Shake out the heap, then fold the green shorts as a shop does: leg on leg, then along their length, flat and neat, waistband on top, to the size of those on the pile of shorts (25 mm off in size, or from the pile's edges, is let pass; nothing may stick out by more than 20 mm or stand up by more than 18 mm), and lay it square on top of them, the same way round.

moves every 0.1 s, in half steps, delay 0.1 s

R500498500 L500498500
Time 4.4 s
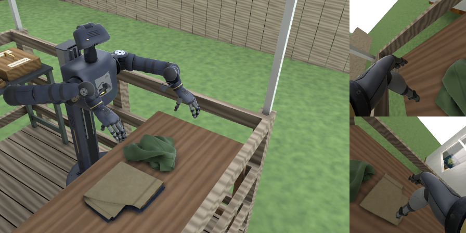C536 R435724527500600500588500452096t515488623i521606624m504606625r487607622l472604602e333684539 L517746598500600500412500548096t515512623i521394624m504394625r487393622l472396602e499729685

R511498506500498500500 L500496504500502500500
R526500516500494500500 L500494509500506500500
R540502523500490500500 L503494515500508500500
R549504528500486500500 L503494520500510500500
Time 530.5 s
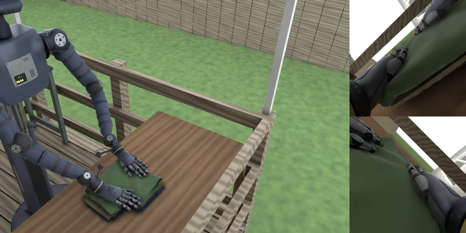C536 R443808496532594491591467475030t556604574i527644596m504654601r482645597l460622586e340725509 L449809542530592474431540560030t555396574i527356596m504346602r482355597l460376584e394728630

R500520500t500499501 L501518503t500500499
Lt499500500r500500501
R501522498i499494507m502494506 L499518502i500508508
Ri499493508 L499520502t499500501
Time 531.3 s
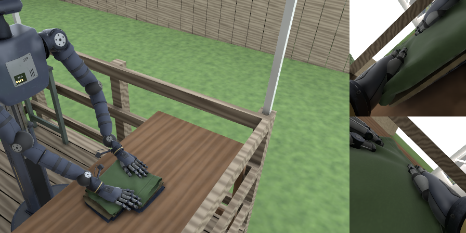C536 R443808496533594491591466475031t555604574i526645595m504655600r482645597l460622586e341725510 L449809542531591473431541560030t553395573i527355596m504346601r482354597l460376584e393728629

R499524497i500491510 L500522504t497500502m501503504r500501500
Rm503492509 Lt498500501r500501501
Li500510510
Ri499490510 Lm501504505r500501501
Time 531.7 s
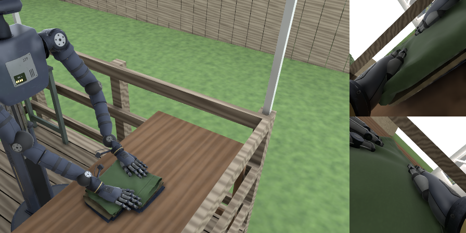C536 R443808496533594491591466475031t555604574i527645595m504655600r482645597l460622586e342724510 L449809542531591473431541560030t553395574i526355596m504346601r482355597l460376584e393728629

Rm502492509 L500524504
Ri499490510m502491509 Lt498501502i500510510
hold
Li500511510m501505504
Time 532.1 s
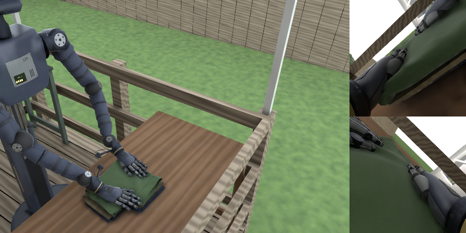C536 R443808496533594491590466475030t555604574i527644596m504654601r482645597l460622586e342724510 L449809542531591473431541559030t553395574i526356596m504346601r482355597l460376584e393728629

Ri499490511 Lt497500502
Rm503491509 L500524504
Ri499489511 Li501511511
Lt498500501m501504505
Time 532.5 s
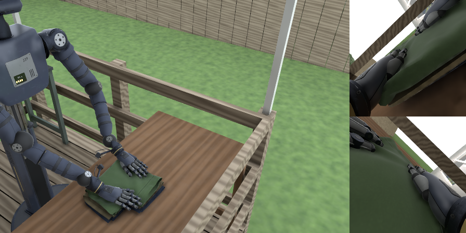C536 R443808496533594491590465475030t556604574i527644596m504654601r482645597l460622586e342724510 L449809542531591473431541559029t552396574i526356596m504347601r482355597l460376584e393728629

Rm502491509 Lt499500501
hold
Rt499500501
Rm503492509e529480492
Rt498500500i500489510 Li501511512r501500500
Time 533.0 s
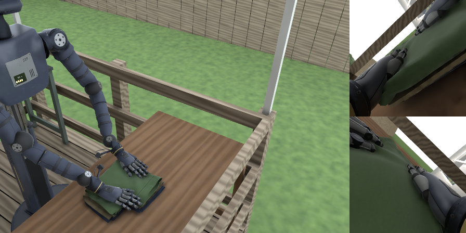C536 R443808496533594491590465475030t555604575i526644596m503654601r482645597l460622586e342724509 L449809542531591473431541559029t553395574i527356596m504346601r482355597l460376584e393728629

Rt498500500e528480490 Lm502504505
Rt498501500m503491509
Rt497501500i500489511e530478495 Li501512512r500500501
L500522504i500511511m501505505
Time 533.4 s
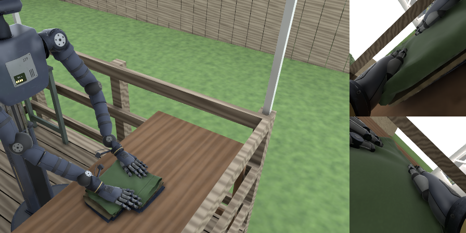C536 R443808496533594491590465475029t554604574i526644596m504654602r482645597l460622586e342723505 L449809542531591473431541559029t553395574i527356597m505346602r483355597l460376584e393728629

R497516496 L500518504m501505505
R497506496m503491510 L500512504i500512511
R499498497i500489511 L500504504i500511510r500501500
R496490498t502500500m502493507 L499496506
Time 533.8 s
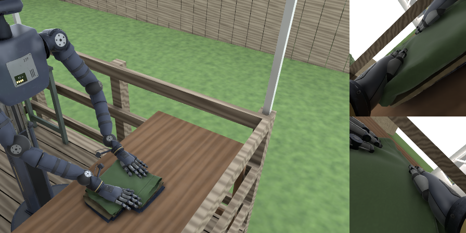C536 R443806496531595491591467475025t551605574i528640600m506650606r482645597l460622586e339724502 L449808542530592474431540560027t552396575i527358599m505349604r483355598l460376584e393728631

R496484500t503500500i499493507 L499490506t499500500i500509508m500502503
R496478500t504499500i499496504m501497502e492494464 L498484504m500501501
R490474502i499499501m500500499 L498478504t503500499i499506505m500499500
R480472503500498500500i499500500m499505495 L495474504t504500499i499503502m499497497
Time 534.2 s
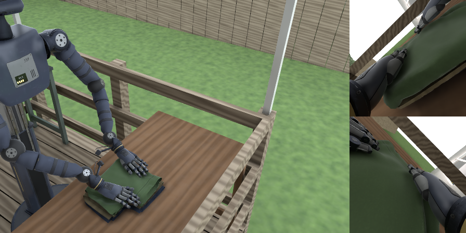C536 R442802496529595492592470475021t555604574i527635606m507645610r482645597l460622586e335724495 L449805543529593475430538561024t552396575i527364604m505350606r483356598l460376584e396726634

R467478507i499505495m498507493 L489474508502498501500i499500500m499497496
R459486510499500497500i500506494m498506494 L480474512i500497497m499498497
R456494511i500507493 L474484516t501501500i500493494
R456498511499500497500i501505495 L473494517502498501500t501501500i500493493
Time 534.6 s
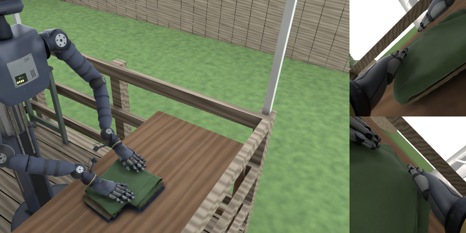C536 R433799498530595491592469476028t556604574i526641600m505653603r482645597l460622586e325727491 L445800545529593476429537560027t555396574i527362602m504347602r483356598l460376584e396724639

R457500509499500497500 L473498517t500501500
R454504510500500496500 L471498517499498502500t500499500
R457504509 L471498517499498502500i500499499e491498518
R460504508499500497500 L474500516502498501500
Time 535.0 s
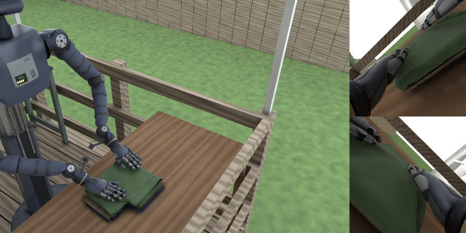C536 R424799500533594491591466476029t556604574i527644597m505653603r482645597l460622586e314730490 L439800549528593477428536559029t556396574i527357597m504347602r483356598l460376584e393724644

R464508508499500497500 L477508513
R465516507 L483516511
R477518506 L490518506
R489518503499500497500 L495518502500498500500
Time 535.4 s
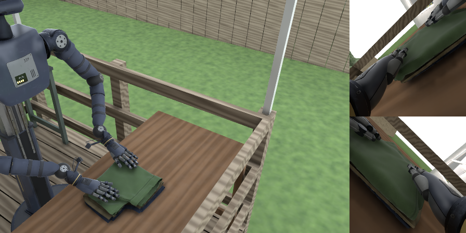C536 R417802501534594490590465476029t556604574i527644597m505653603r482645597l460622586e307732492 L435803552528593478428536559029t556396574i527357597m504347602r483356598l460376584e391725645

R496520503 L500516500
R498518499500500500500 L500514500500500500500
R500512500 L500508500
hold
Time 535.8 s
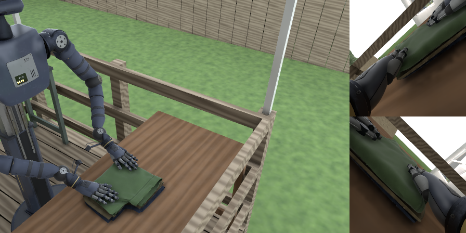C536 R416806501535593490590464476029t556604574i527644597m505653602r482645597l460622586e308733496 L435806551528593478427536559030t556396574i526357597m504345600r483356597l460376584e389726643

L499500502m500502502
hold
hold
R498504499 L500506500m500502503
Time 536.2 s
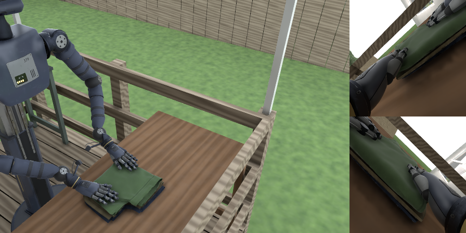C536 R416806501535593490590464476030t556604574i527644597m505653602r482645597l460622586e308733496 L435806552528593478427536559030t556396574i526357597m504346601r483356597l460376584e389726643

R498508499 L499510502
R497510501 L497512501
R497510501m500500501 L499514502m500503504
R499510502i499499501 L499512502i501501502
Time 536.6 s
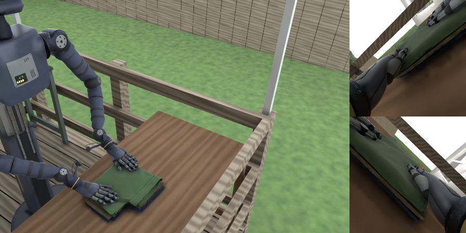C536 R416808501535593490590463476031t555604574i527645595m505655600r482645597l460622586e308734497 L435808552529593477428537558031t556396574i526355595m504345600r483355596l460376584e388727642

R500510500i499498501m499498503 L497512501m500504504
R500512500m499498502 L499514502t500501501i501503504m500505505
R498514499i500496503 L499514502r499501502
R498514499m500498502 L499514502i501504504m500506506
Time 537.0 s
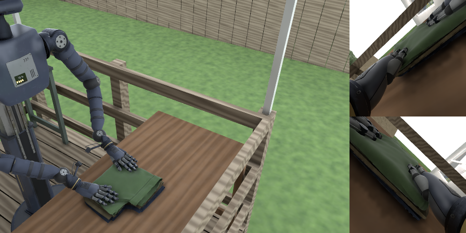C536 R416809501536593490589462476031t555604574i526645594m504656599r482645597l460622586e308734499 L434809552530592476428538558032t555396574i527354594m504344599r483355596l460376584e387727642

R497516501i500496504 L498516504i501504505m500506507
R496518500i500495506 L498518504i501505505m500507507
R496518500t501499501m500498502 L496518503i501506506m500507508
R496520500i500494507m500497502 L498518504t501501502m500508509
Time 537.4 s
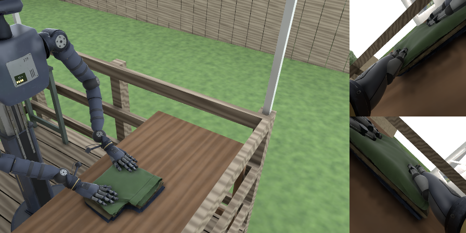C536 R416809501537592490589461476031t555604574i526645594m504656599r482645597l460622585e308734500 L434809552530592476428539558032t555396574i527354594m504345599r482354597l460376584e387728641

Rm500497501r500499501 L498520504i501506507
R496520500i500494507m500498500 Li501507508m500509510
R496522500t501499502i500494508m500498500 L497522505r500502502
Ri500493509m501496503 Lt501501502i501508509m501510511
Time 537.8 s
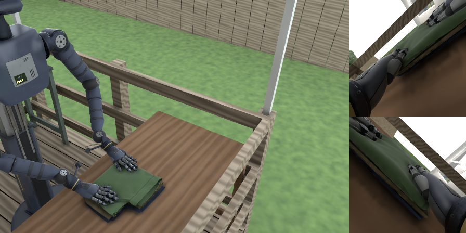C536 R416809501538592490589461476031t555605573i527646593m504656597r482646596l460622585e308734500 L435809551531592475428539557031t556396574i527355594m504345599r482355597l460376584e386728641

Rm501497503r501498502
Rt502498502i501492510r501498503 Lt502502502i501508509
R496522498i501491510 Li501509509m500511511
Rm500497504 Li501509510m500511512
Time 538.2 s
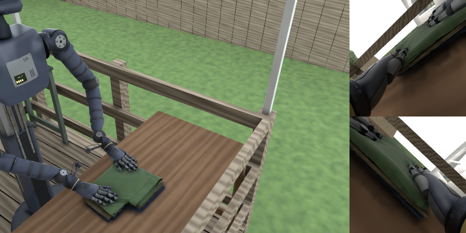C536 R416809501538592490589461476031t556604574i527646595m505655597r483646597l460622585e308735501 L435809551531592475428540557031t556396574i527355595m505345600r483355598l460376584e386728641

R496524500i500490510m500497505
Rt501498502m500496506 Lt500501501i500509510m500511512r499501501
Ri500490511m500495508r500498502 Lm500512512
Ri500489511m500493509 Li500510510
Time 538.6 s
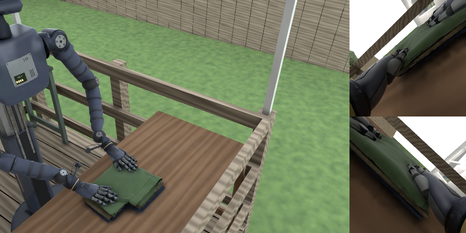C536 R416809501538592490588460476031t555604574i527645595m505655599r483645597l460622585e308735501 L435809551531592475428540557031t556396574i527356596m504346601r482355598l460376584e386728641

R496524500t502498502m500492509
Ri500489511m500492509
Lm500512511
Rm500492509r499498502
Ri499489511 Lt500500501
Rr499499501 Li500510510m500512512
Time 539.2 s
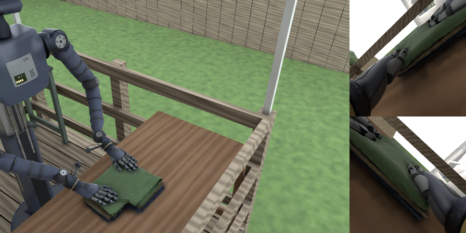C536 R416809501539592490588460476031t556603575i527644596m505654601r483644598l460622585e308735501 L435809551532591475429540557031t556397575i527356596m504346601r482356598l460376584e386728641

hold
Rt501499501m500492509 Li501510510
R496524500i500489511m500491509 Lt501501501r499500500
R496516500 L495516504r499500500
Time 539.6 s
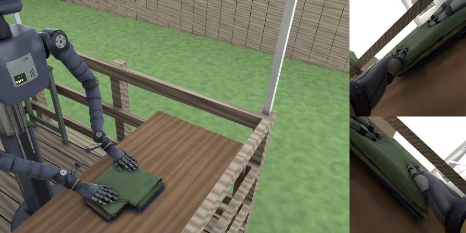C536 R416809501539592490588460476030t556603575i527644596m504654601r482644598l460622585e308735501 L435809551532591475429540557030t556396575i527356596m504346601r482356598l460376584e386728641

R496506500i500488511m500491509 L495508504i501511510m501513512r500499500
R497496501r500501499 L496500503t501501500
R496488500t501500500i499490509 L496492503t500500499
R496480500t500501499i500493507m500495505 L494486503t499500500i500507507m500509509
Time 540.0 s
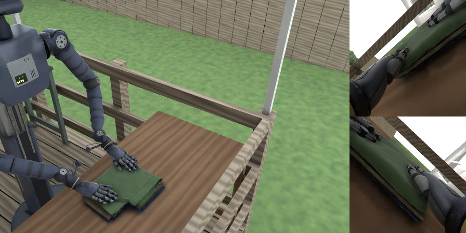C536 R416806501537593490589462476026t557603576i527638602m504649607r482644598l460622585e307734498 L435807551530592476428538558026t556397575i527361601m505351606r482355597l460376584e387727643

R494474503 L494480503t499499500m500507507r500500499
R481472506i500499502m501500500 L493474505i500503503m500504504
R468472510i500502498m500505495 L490470506i500499499m500501501r501500500
R460482511t501500500i500506494m500506493 L481476510i500494495m500497498
